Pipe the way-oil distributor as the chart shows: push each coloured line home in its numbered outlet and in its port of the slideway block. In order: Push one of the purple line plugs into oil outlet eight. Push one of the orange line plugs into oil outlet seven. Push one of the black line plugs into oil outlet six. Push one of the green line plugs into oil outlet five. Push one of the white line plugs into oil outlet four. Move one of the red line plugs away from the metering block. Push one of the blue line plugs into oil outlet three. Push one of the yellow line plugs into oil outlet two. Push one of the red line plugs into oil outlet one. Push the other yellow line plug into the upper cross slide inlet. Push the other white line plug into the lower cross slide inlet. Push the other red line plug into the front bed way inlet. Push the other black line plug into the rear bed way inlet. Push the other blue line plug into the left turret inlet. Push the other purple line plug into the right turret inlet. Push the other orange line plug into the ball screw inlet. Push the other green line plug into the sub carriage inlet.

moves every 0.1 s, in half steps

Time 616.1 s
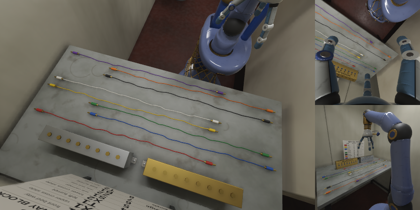C570 R570582349500600501597500477142t500418647i571541647m429541647e602561411

hold
B503498499
B510492497
B520484495
B528478493
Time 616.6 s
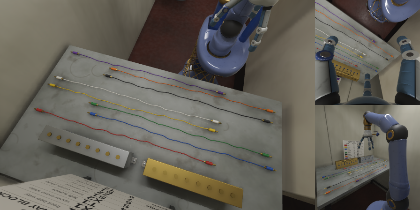C570 R563582345500600500597501476142t500418647i571541647m429541647e597561408

B535472490
B539469489
B542467489
B541467489
B537470490
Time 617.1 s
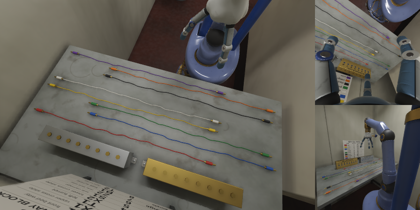C570 R537582330500600501596500472142t500418647i571541647m429541647e575561392

B533474491
B525480493
B515488496
hold
hold
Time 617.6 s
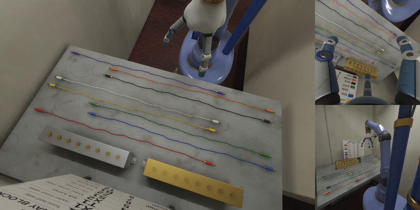C570 R526582324500600501595500470142t500418647i571541647m429541647e563561384

hold
hold
hold
hold
hold
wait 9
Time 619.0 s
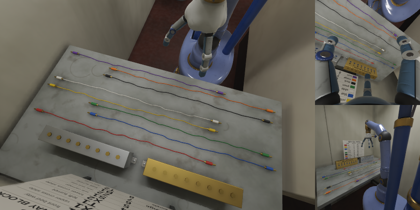C570 R526582324500600501595500470142t500418647i571541647m429541647e563561384

R511514500t500504500i497498500m503498500
R525532502499500497500t500509500i492495500m508495500
R539550506499498493500t500512500i490494500m510494500
R548564505498498490500t500510500i491495500m509495500
R560582506496498488500t500508500i491495500m509495500
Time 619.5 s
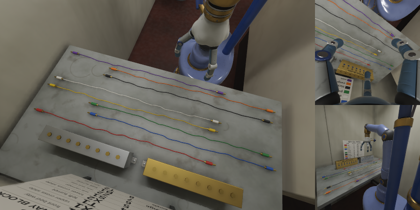C570 R534593325504600500596496471124t500430647i561535647m439535647e567560392

R573594507495498487500t500506500i491495500m509495500
R575598508494498484500t500505500i491495500m509495500
R575598508494498484500t500506500i491495500m509495500
R576600506495498485500t500507500i491495500m509495500
R576600506495496485500t500507500i490495500m510495500
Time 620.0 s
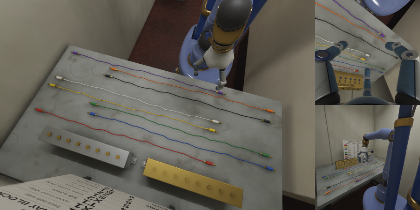C570 R557623327518598495595481474096t500441647i547527647m453527647e573560405

R576600506496496483500t500508500i490495500m510495500
R575598508496498483500t500508500i490494496m510494496
R571594506495498485500t500508500i490494492m510494492
R567590506495498487500t500508499i490494488m510494488
R559576505495498487500t500509497i490494489m510494489
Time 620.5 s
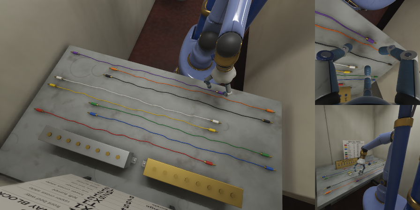C570 R575647328530595493592469477066t500451647i532519640m468519640e574560408

R548564505496498490500t500511492i491494493m510494493
R534546501497500492500t500512489i491494496m509494496
R524532499498500495500t500512489i492495499m508495499
R513516501t500511493i495497500
Rt500508496i495498500m504498500
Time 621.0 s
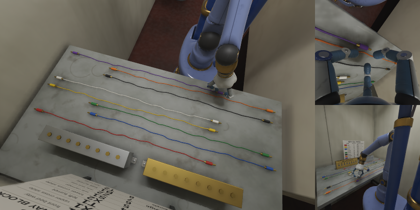C570 R584658329536593491590463479034t500471633i520511633m481511633e572560404

R500500500t500506499m503499500
Rt500505500
Rt500505500
Rt500502500
Rt500504498i496497497m504497497
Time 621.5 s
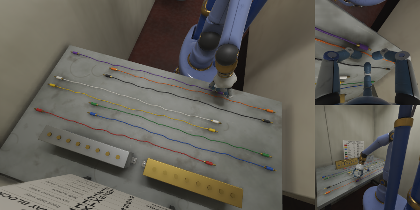C570 R584658329536593491590463479026t500477633i517510633m483510633e572560404

Rt500502500i500499500m500499500
Rt500502499i498498499m502498499
Rt500501500i502501501m498501501
Rt500501501
hold
Rt500511506
Rt500514502
Rt500520493
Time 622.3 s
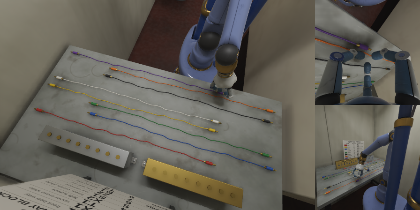C570 R584658329536593491590463479018t500488637i517509632m483509632e572560404

Rt500523486
Rt500522484
Rt500519482
Rt500517480
Rt500514482
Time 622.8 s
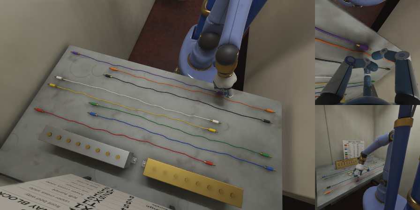C570 R584658329536593491590463479021t500517616i517509632m483509632e572560404

hold
hold
R498502499t500501497
R496506498
R496508500500502500500t500500499
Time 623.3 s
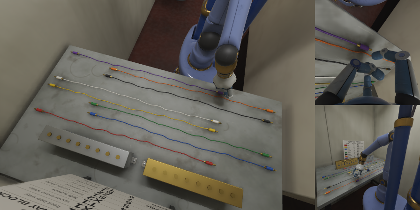C570 R584659329536593491590463479029t500528600i517509632m483509632e572560404

R495508502t500500501
R495508502500502500500
R494510500500502500500t500500502
R495510502500502500500
R495510502500502500500t500500498
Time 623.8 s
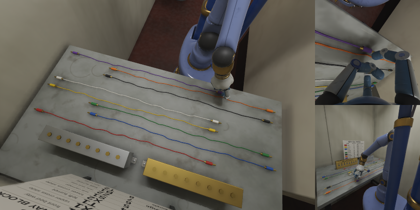C570 R582661329536593491590462477029t500528602i517509632m483509632e572560403

R495510502500504500500
R494510500
R496510500
R496510500500502500500
R495510502
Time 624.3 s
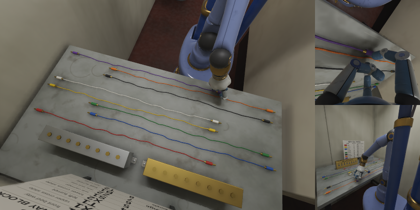C570 R581665329536593490589462475029t500528599i517509632m483509632e572560401

R497510503t500500501
R497510501t500500502
R498510499500502500500
R498512499
R500510500t500500498
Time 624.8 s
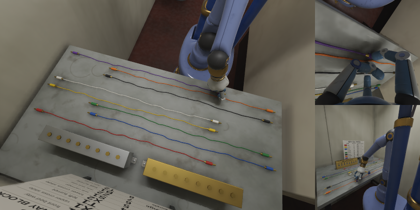C570 R580667330536593489589462474029t500528601i517510631m483509632e571560399

R500498500
hold
hold
hold
Rt500500501
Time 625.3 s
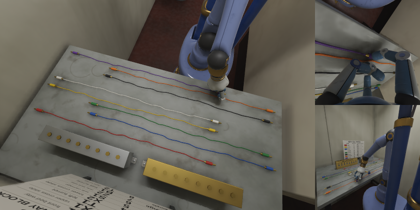C570 R580667330536593489589462474029t500528599i517510632m483509632e571560400

hold
Rt500500502
R500498500t500500502
R500496500
Rt500500498
Rt500499497
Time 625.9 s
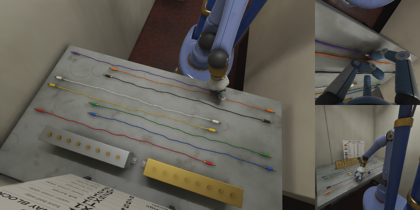C570 R580667330536593489589462474029t500528601i517510632m483509632e571560400

hold
hold
R498502499
R500506500t500501501
R500510500499498502500
R500510500t500501502
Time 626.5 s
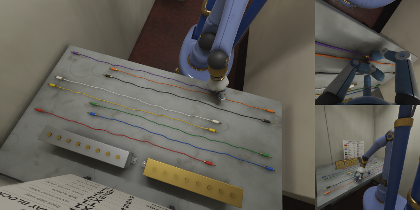C570 R580668330536593489589462474029t500527599i517510632m483509632e571560399

R500508500t500501502
R500506500
R500506500t500499499
R500508500t500499498
R500500500t500499498
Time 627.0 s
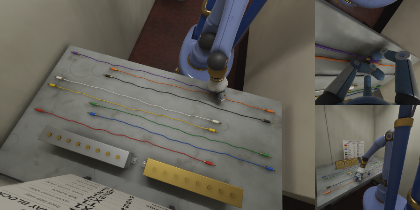C570 R580669329536593489589463475029t500528600i517510632m484510631e571560398

hold
hold
hold
Rt500500501
Rt500501501
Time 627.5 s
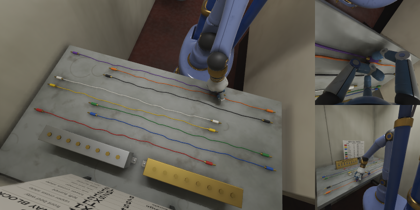C570 R580669329536593489589463475029t500528600i517510632m483510631e571560398

Rt500501502
R501498503
Rt500499498
hold
Rt500499498
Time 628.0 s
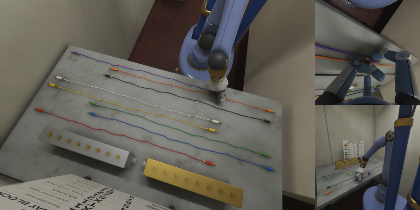C570 R580669330536593489589463475029t500527599i517510632m483510632e571560399

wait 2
Rt500500501
hold
Rt500501502
Rt500501502
hold
Rt500499499
Rt500499498
Ri495497502m506497502
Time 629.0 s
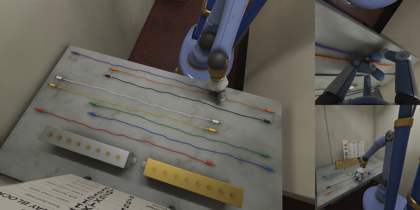C570 R580669330536593489589463475029t500527600i517510632m483510632e571560399

hold
Ri491495496m509495496
Ri490494493m510495494
Rt500500501i490495493m510494493
Rt500501502i489497493m510495493
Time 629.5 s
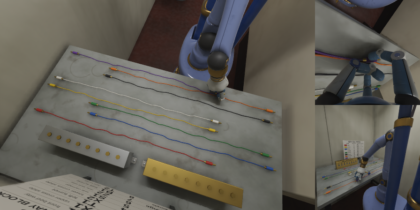C570 R580669329536593489589463475021t500527599i512503631m486507632e571560399

Ri489499493m510495493
hold
Rt500500498i490501494
hold
Rt500499498
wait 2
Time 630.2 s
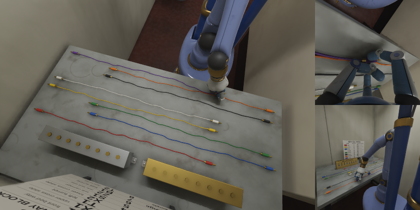C570 R580669330536593489589463475021t500528599i512502631m486507632e571560399

R499484502500502500500
R498464499500506500500
R490444492497518501500
R476436479496530505500
R451450458495542507500
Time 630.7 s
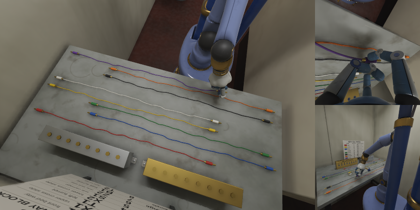C570 R576657326531593481585464461020t500527599i511502631m486506632e573561408

R426472434493550506500
R413490422492554508500
R413498424494552508500
R413500424494552510500
R411500423494554510500
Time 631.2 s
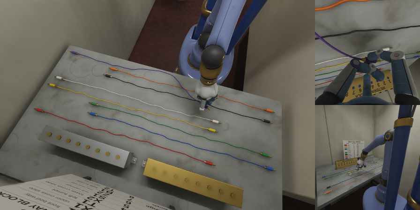C570 R552654306511593466559467427020t500527599i511502631m486506632e571560397

R413500424495554511500
R411502422496554514500
R413502422496554514500
R413500422497554512500
R411500422499554513500
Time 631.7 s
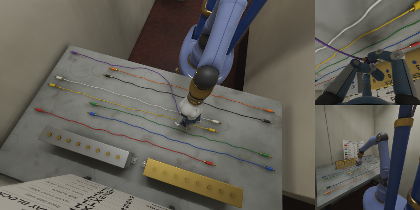C570 R530654287487593466524469408020t500527599i511502631m486505632e563562379

R411502422501552513500
R417502424501550513500
R423504426501548513500
R439510433500536511500
R454516444500522506500
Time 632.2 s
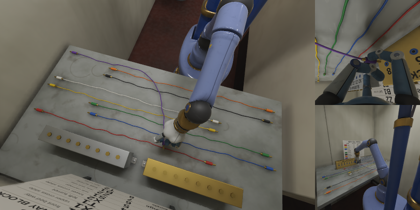C570 R507656267465591479484472406020t500527599i511502631m486505632e557572354

R470518457498510504500
R485518468
R494510482499500502500
R499504493
hold
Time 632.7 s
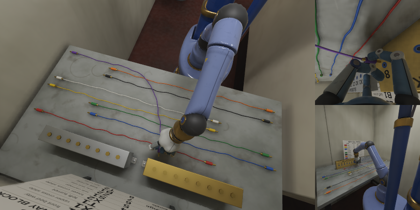C570 R504658261463591480481471406020t500527599i511502631m486505632e555578346

hold
hold
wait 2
R496496494
R493494486497500501500
R492494484497498501500
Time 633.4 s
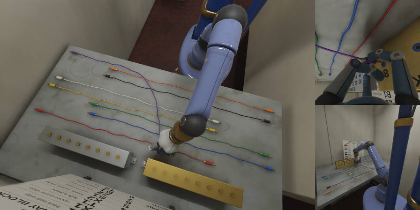C570 R503658260463591479481471406020t500527599i511502631m486505632e555578346

R491494485
R491498490
R492500492
R492500494
R491502496
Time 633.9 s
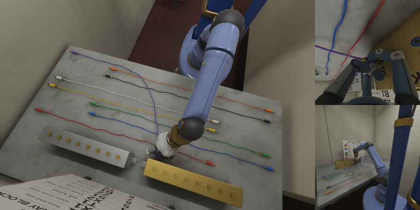C570 R501657257463590478482470406020t500527599i511502631m486505632e553580343

R493504497
R493502495
R499500493497500501500
R503500493493498501500
R505498489492498503500
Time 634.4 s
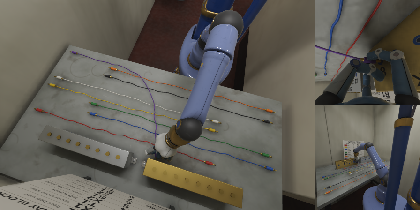C570 R500658256462590477482469407019t500527599i512500630m487504630e553581344

R505498489492498503500
R503500488493498501500
R500498489493498501500
R499498487
R499498487
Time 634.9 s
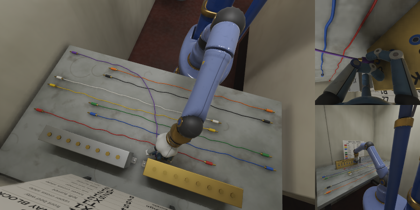C570 R500658254461587471485463409018t500527599i511499629m487501629e554580344

hold
hold
hold
R503498499
R504498506
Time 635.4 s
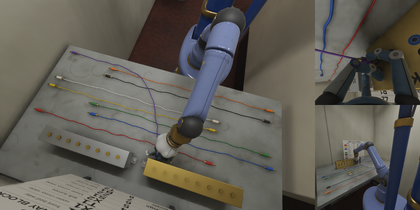C570 R501658254461587471485462409019t500527599i511499629m487501629e554580344

R505498513503500499500
R507498520508500497500
R507498525510502498500
R506498522508502497500
R506500518508502497500
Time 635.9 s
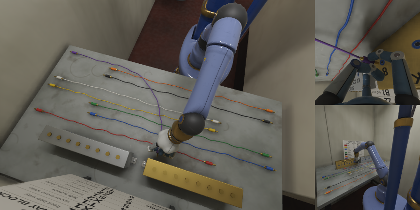C570 R502658259463590476483468407019t500527599i511503630m487503630e555578346

R504500512
R502500505503502499500
R501500503
hold
hold
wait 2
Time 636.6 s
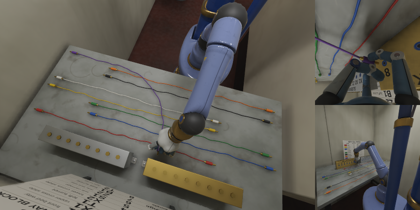C570 R503658261463590478482470406019t500527599i511503630m487503630e555578347

hold
R499500491
R499500482503500499500
R499502478
R498502480
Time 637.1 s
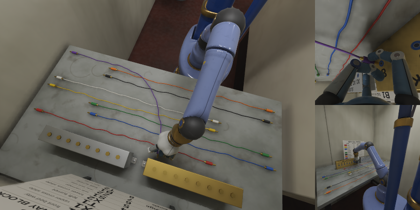C570 R502658257464591480482472406019t500527599i511503630m487503630e554580344

R495500485
R492502492
R491502496
R491502496
R492502494
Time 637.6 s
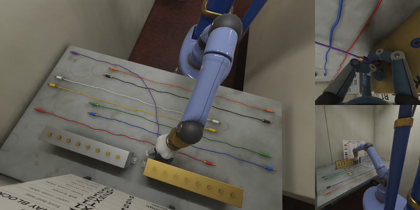C570 R501659255464591479482471406019t500527599i511503630m487503630e553582342

R493502495497500501500
R496500494492498503500
R499498493488496504500
R501498492485496505500
R500496489485496505500
